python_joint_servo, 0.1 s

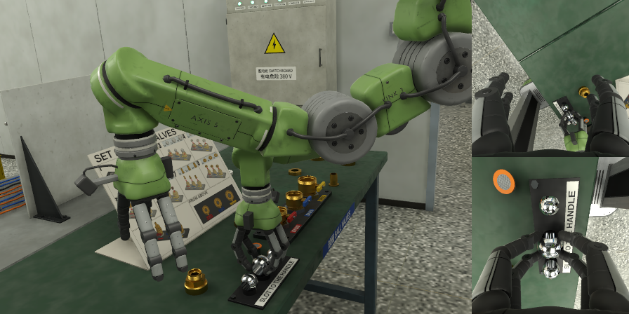R joints -50 7 28 54 145 109 15, 372 151 38, 0 0 -100, -100 0 0, 24, tips 18 -20 146, 18 20 146, -18 20 146, -18 -21 146. L joints 35 -15 68 61 117 151 -128, 414 433 214, 0 0 -100, 86 -51 0, 126, tips 18 74 147, 18 -74 147, -18 -74 147, -18 74 147. Torso joints 845. Base. Camera -11 891 532, 48 -83 -29, -88 -48 -8
right.servo_j([-0.874, 0.121, 0.497, 0.950, 2.529, 1.905, 0.266])
right.gripper.move(0.024)
right.move_thumb(0.018, -0.020, 0.146)
right.move_index(0.018, 0.020, 0.146)
right.move_middle(-0.018, 0.020, 0.146)
right.move_ring(-0.018, -0.021, 0.146)
left.servo_j([0.615, -0.259, 1.181, 1.069, 2.048, 2.638, -2.243])
left.gripper.move(0.126)
left.move_thumb(0.018, 0.074, 0.147)
left.move_index(0.018, -0.074, 0.147)
left.move_middle(-0.018, -0.074, 0.147)
left.move_ring(-0.018, 0.074, 0.147)
torso.move(0.845)
base.move(0.000, 0.000, 0.000)

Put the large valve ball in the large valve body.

right.servo_j([-0.874, 0.106, 0.520, 0.965, 2.511, 1.939, 0.249])
right.gripper.move(0.010)
right.move_thumb(0.018, -0.014, 0.144)
right.move_index(0.018, 0.011, 0.143)
right.move_middle(-0.018, 0.011, 0.143)
right.move_ring(-0.018, -0.010, 0.142)
left.servo_j([0.615, -0.260, 1.181, 1.070, 2.047, 2.638, -2.243])
